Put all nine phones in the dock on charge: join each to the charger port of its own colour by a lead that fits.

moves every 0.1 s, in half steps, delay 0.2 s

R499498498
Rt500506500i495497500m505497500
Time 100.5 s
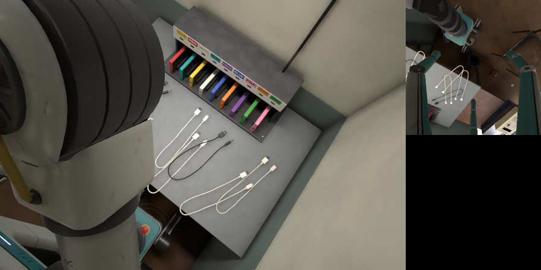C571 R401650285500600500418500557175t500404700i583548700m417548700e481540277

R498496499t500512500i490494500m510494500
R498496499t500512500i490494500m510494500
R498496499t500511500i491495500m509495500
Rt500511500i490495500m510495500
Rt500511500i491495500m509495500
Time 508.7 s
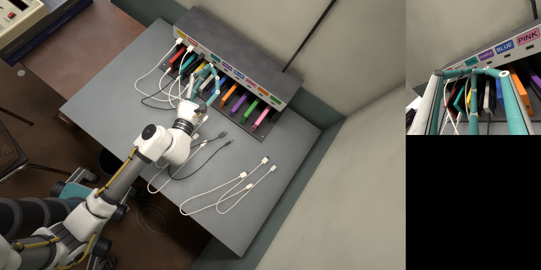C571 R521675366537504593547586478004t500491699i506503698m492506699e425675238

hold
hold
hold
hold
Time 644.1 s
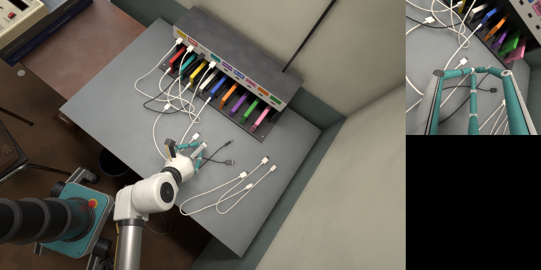C571 R516702310539569561590485460008t500490699i510505699m490506699e471639178

R504524505e516492504
R499518502500496500500e505498503
hold
hold
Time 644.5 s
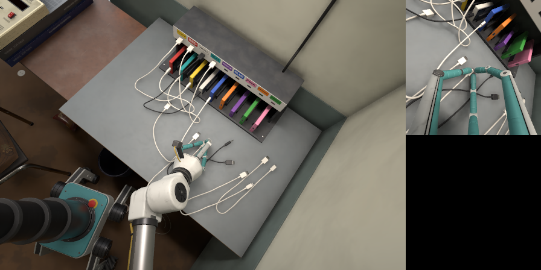C571 R518707312535569564592485465009t500489699i509505699m490506699e474637179

hold
hold
R499502502498500499500t500496501i502502500m498501500
R497500503494500495500m497501500
R495500506493500492500t500495501i502501500
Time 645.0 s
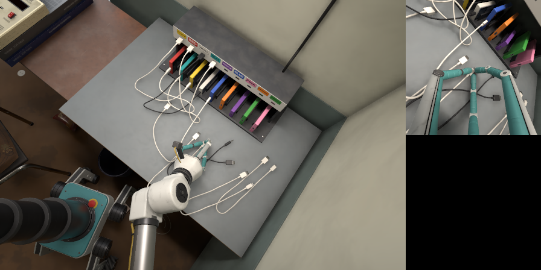C571 R518708312534569564593485466008t500490699i509505699m491506699e474637180

R492502507493500490500t500496501m497501500
R490502507492500486500
R489502505492502479500
R489502505493502475500
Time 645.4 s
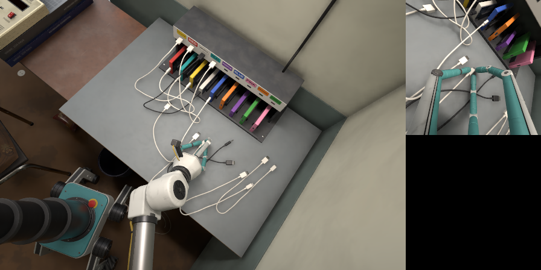C571 R518708312537569562592481466014t500486700i511507699m489507699e474639181

R490502503495502474500t500501500m498499501
R490504501501502475500
R489508499505500476500m499499501e435536498
R489508499t500501500
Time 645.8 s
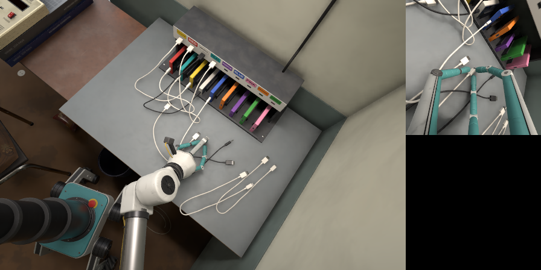C571 R517708313546566559589468467015t500485700i511507699m487508699e466646183

R491506498503500491500
Rm500498500
Rt500503500i498499500m502497500
Rt500505500i496498500m504496500
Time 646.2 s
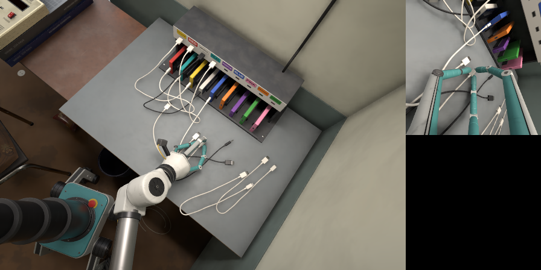C571 R517708313552561560585461466014t500488700i511507699m488508700e460649183

Rt500505500m505496500
Rt500499500i496497500m500499500
R500500500t500503499i497498499m503497498
Rt500507498i492496497m509493496
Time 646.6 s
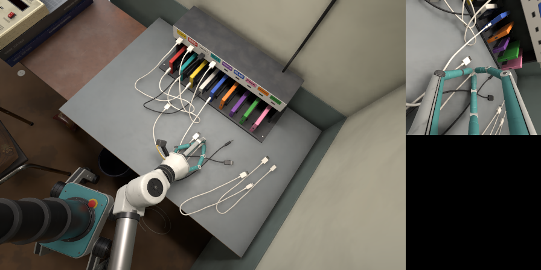C571 R516709313552560560585460466007t500491700i509505700m491507700e459649183

Rt500510497i488494495m512491495
hold
Rt500506498i493497498m507494497
hold
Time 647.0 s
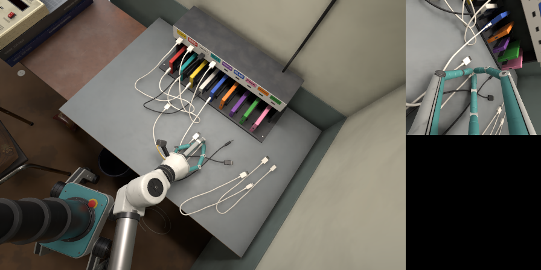C571 R517709313552560560585461466003t500492699i507503699m493506699e459649183

hold
Ri493497497m507493497
Rt500508497i492496496m508493496
Rt500507498i493497497m507493497
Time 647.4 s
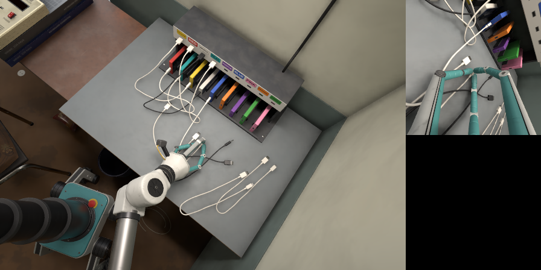C571 R517709313552560560585461466003t500492699i507503699m493506699e459649183

Rt500506498m507494497
R498496501
R498490501
R498484501
R498478501
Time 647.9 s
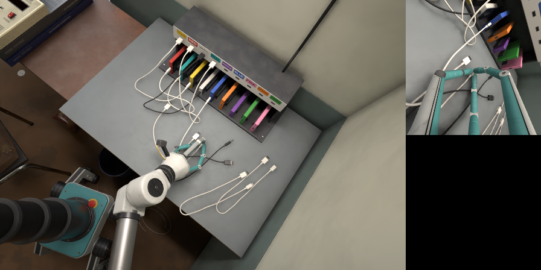C571 R517709313552560560585461466003t500492699i507503698m493506699e459649183

R498474501
R498474501
R498476501
R498482501
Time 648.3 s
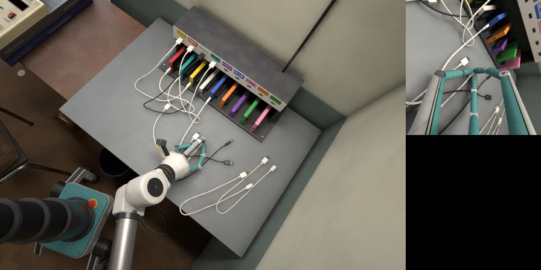C571 R517706313552560560585461466003t500492699i506503698m493506699e460648182

hold
hold
hold
hold
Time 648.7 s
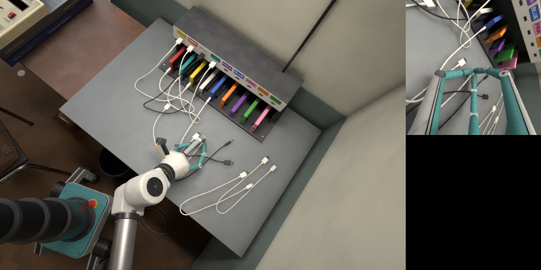C571 R517703313552560560585461466003t500492699i506503698m493506699e461647182

hold
hold
hold
hold
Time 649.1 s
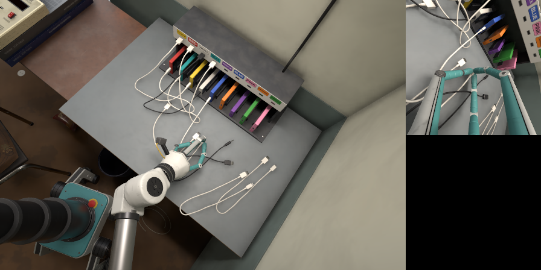C571 R517703313552560560585461466003t500492699i506503698m493506699e461647182

hold
hold
R502498514503500497500t500510496i490495496m511491495
R508500527506500492500t500511496i488494495m513490494e493520519
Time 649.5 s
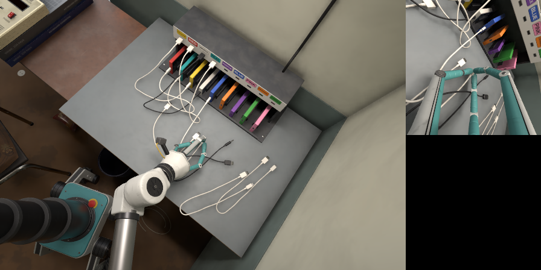C571 R517703313552560560585461466003t500492699i506503698m493506699e461647182

R515502545514498485500t500511496i488494495
R522502560520498477500m514489494
R525500572528498473500
R524498576531498470500
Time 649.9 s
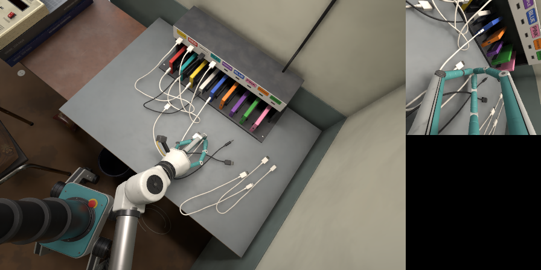C571 R519703317555555563583458464002t500493699i505502698m493506699e457653186

R523496579531496470500t500512495i488494495m514489493e362588605
R520496575529496471500e347582631
R513498567520496477500t500511496m513489494e384560617
R506502555e435538590
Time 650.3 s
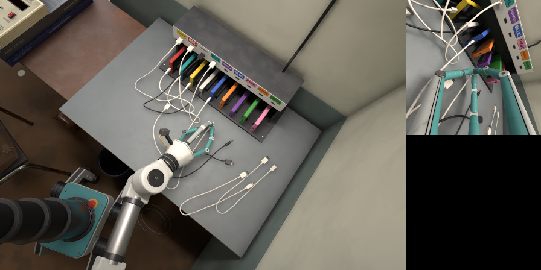C571 R525701330562534571576451457001t500493699i505502698m494506699e437667201

R504500541
R505496526i489495495
hold
hold
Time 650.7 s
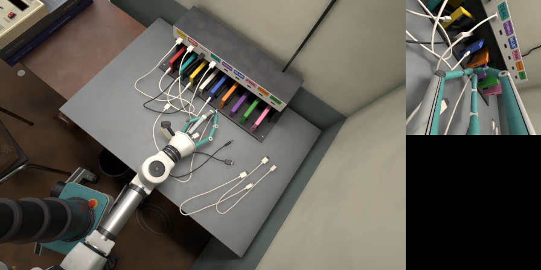C571 R526701339563525574573448455001t500493699i505502698m494507699e429672213

hold
hold
hold
hold
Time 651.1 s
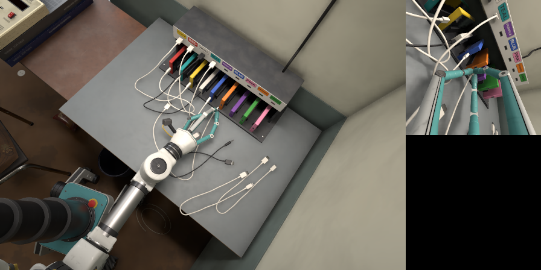C571 R527700340563525574573448455001t500493699i505502698m494507699e430672213

hold
hold
Rm513488493
R498496499
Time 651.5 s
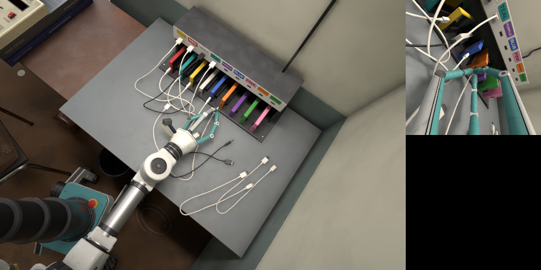C571 R527700340563525574573448455001t500493699i505502698m494507699e430672213

hold
hold
R498496499
hold
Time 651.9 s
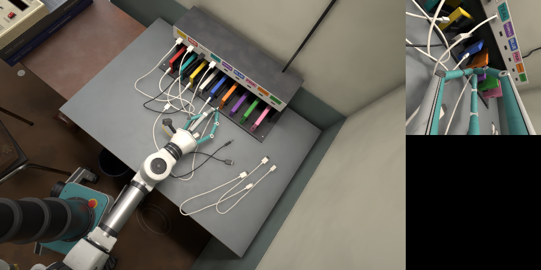C571 R527700340563525574573448455001t500493699i505502698m494506699e430672213

hold
R503496503507500502500
R506498505512502505500
R507500508512502505500
R505500509509500502500
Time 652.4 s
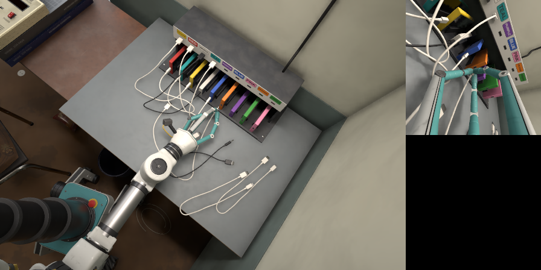C571 R528700340563523574573450453001t500493699i505502698m494506699e427672216

R504500507
R504500505
R503498503t500510496i489496496m513487493
R501500504t500511496i489494495m513490494
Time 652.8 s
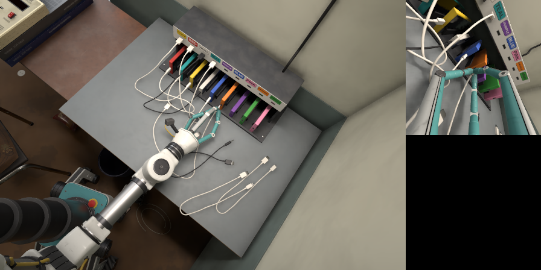C571 R529700341563521575574453452001t500493699i505502698m494506699e422674221

hold
R501498502498500501500
R501496502497500503500
R502496501497500503500
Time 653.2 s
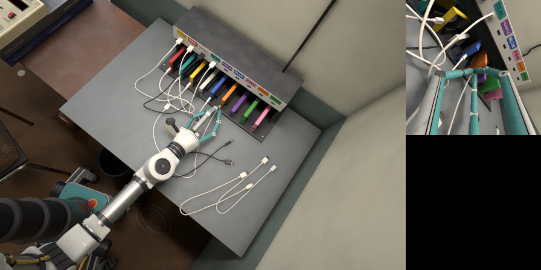C571 R529700342563521575574453452001t500493699i505502698m494507699e422674223

R502494501495500504500
R501494504495500504500e592480450
R501492504493500506500e608474448
R501496502492500507500
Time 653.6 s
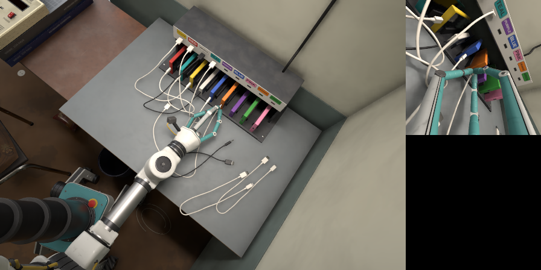C571 R530700342562524574575453453001t500493699i505502698m494507699e433672216

R501496504490500507500t500512496i487494495m515488493
R500496506490500507500t500514495i485493494m517487492
Rt500516494i483491493m519486491
hold
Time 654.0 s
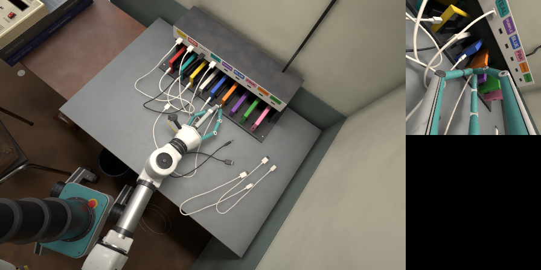C571 R530700342561530573576454455001t500493699i505502698m494506699e448668209

Rt500515494
hold
hold
R501498504498500501500
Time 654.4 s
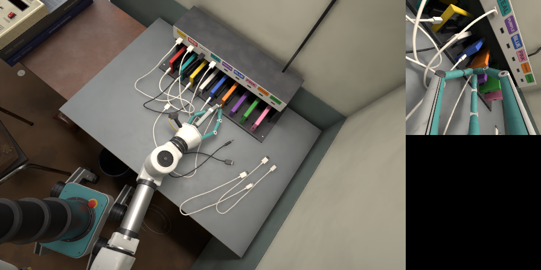C571 R530700342561532572577454455001t500494699i504502698m494506699e451667208

R502496506496500501500
R502494506495500504500
R502494508
R504496507497500503500
R504496507497500503500
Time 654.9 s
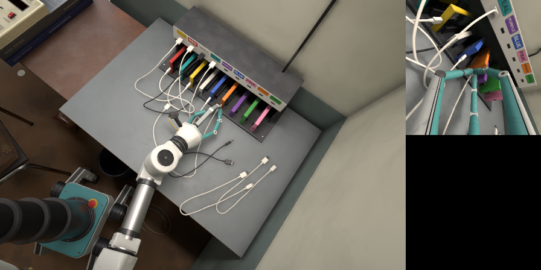C571 R530700343561534572577454456000t500494699i504502698m494506699e455665207

hold
hold
hold
hold
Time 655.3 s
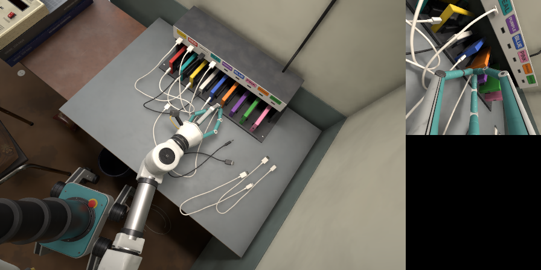C571 R530700343560536571578455457000t500494699i504501698m494506699e457664207

hold
R502498508t500516493i484491492m521486489
hold
R505498509498500501500t500516494m521485489
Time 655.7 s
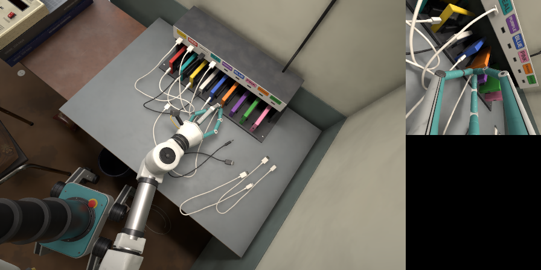C571 R530700343560536571578455457000t500494698i504501697m494507699e458664207

R505498511i484490492
R505496511
R508498512498500501500
hold
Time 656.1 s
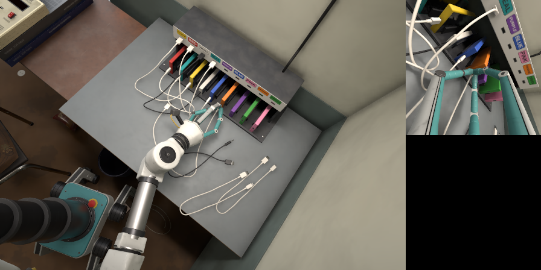C571 R531700343560537571578455457000t500494698i503501697m494507699e459664207

hold
hold
R505500509
hold
Ri485491493m520483489
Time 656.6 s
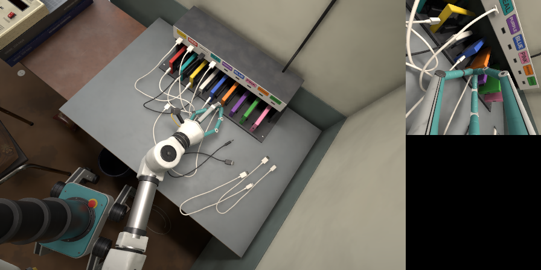C571 R531699344560538571578455458000t500494698i503501697m495507699e460663208

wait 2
R502500506t500515494i486491494m518483490
R501498502
R498498501
R498498499
Rt500514495i487492494m517484491e505494496
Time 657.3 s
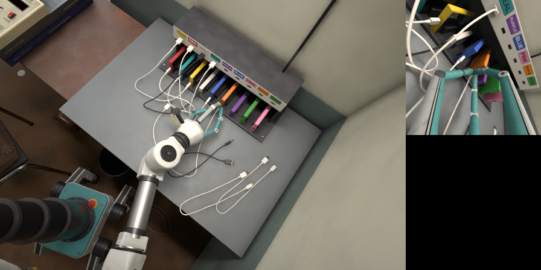C571 R531699344560538571578455458000t500494698i503501697m495507699e460663207

R498498499t500511497i490494496m513487494
Rt500504499i496498499m504496498
Rt500500499i500501500m499500500
Rt500499500i501501500m499501500
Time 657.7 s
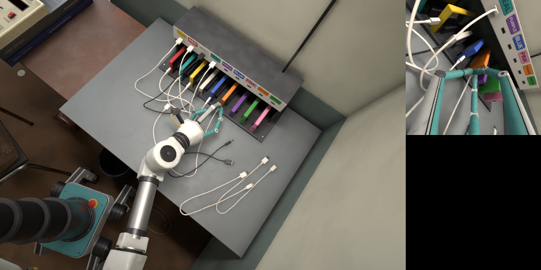C571 R531699343560538571578455457000t500493699i504501697m494507699e460663207

Rt500498500i502501500m499500500
Rt500498500m498500500
Rt500494500i506503500m495502500
Rt500492500i509505501m492502500
Ri508505502m494501500
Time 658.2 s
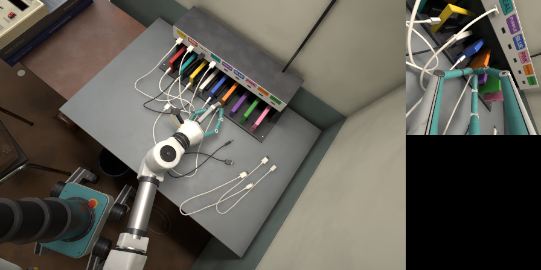C571 R531699343560538571578455458006t500490699i506503698m492508700e460663207

Rt500496501
Ri502502501m499499500
R494496493503498497500
R490498486505496496500i501501500
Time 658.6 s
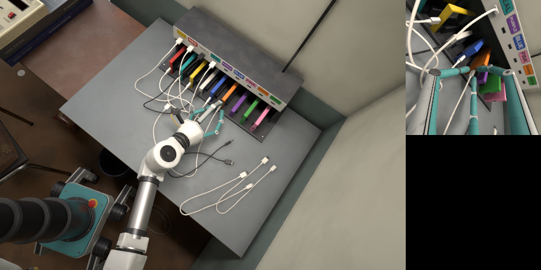C571 R531699343560538571578455458022t500482699i515508700m485510700e460663207

R483504478510496491500
R481508470511494488500
R479510471513494488500
R481514472510494491500
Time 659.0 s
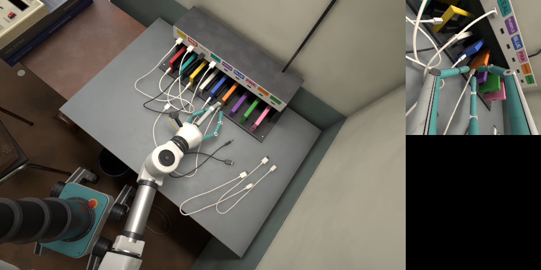C571 R529699341560532573578454457023t500482700i516509700m485509700e452665205

R484512480507496494500
R490510486
hold
R497500497501500498500
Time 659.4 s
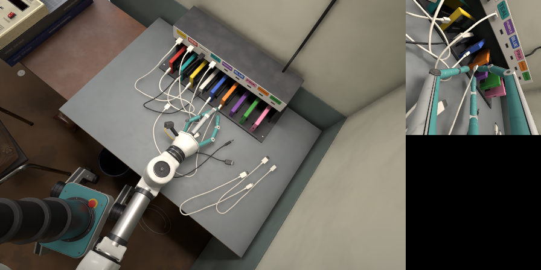C571 R527701338559527576577452457023t500482700i516509700m485509700e439668206

hold
hold
hold
hold
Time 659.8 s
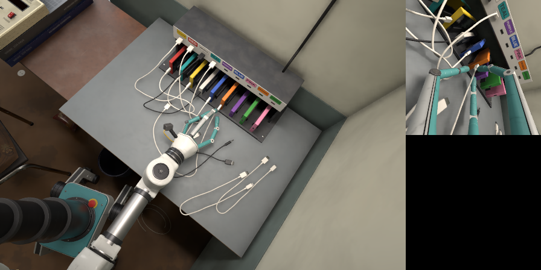C571 R526702337559526576576452457023t500482700i516509700m485509700e433670209

hold
R499496502500498500500t500503499i497498499m503498499
R501494504t500509497i490494496m510494496
R502494506t500503499i497498499m503498499
Rt500507498i491495497m509495497
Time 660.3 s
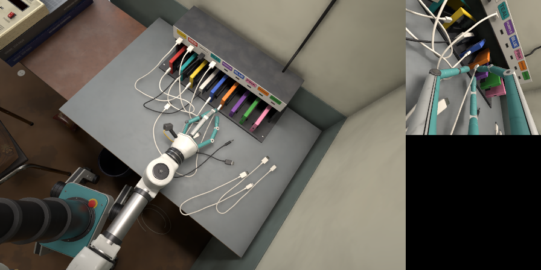C571 R526701338559526577576452457019t500484699i514508699m486508699e433670209

Rt500497502i504503503m496503503
Ri504503502m495503502
R498496501t500495502
Rt500504500i497498500m503498500
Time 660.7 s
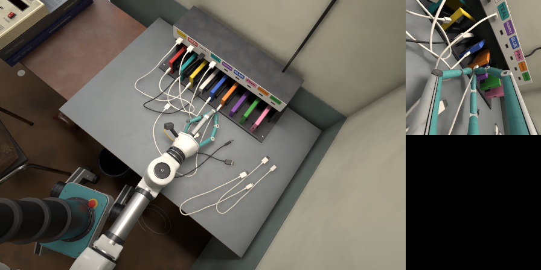C571 R527701338559526577577452458010t500488699i509506698m491506699e435670208

Rm504497500
Rt500505500
Rt500502499i498499499m503498499
Rt500508497i491495496m510495496
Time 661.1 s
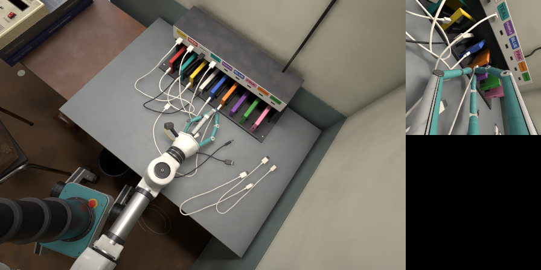C571 R527701338559526577577452458007t500490699i508505699m491505699e436670208

Rt500502499i498499499m503499499
Rt500507498i491495497m509495497
Rt500512496i483491493m517491493
Rt500515494i480489491m520489491
Ri481489491m519489491
Rt500513495i483490492m517490492
